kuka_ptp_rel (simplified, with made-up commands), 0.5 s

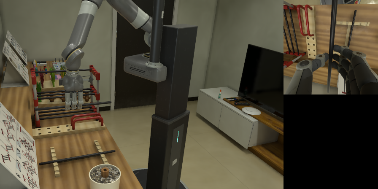R joints -52 45 34 110 -64 52 -49, 196 482 275, 16 -7 -99, -89 43 -17, 8, tips 0 -17 176, 30 15 178, 0 15 178, -30 14 178. Torso joints 947. Base. Camera -872 1225 846, 59 -72 -36, -75 -65 6

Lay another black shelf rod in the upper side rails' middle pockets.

PTP_REL {A1 13.87, A2 -6.63, A3 0.61, A4 4.08, A5 3.33, A6 -1.64, A7 -13.73}
GRIP(0.0)
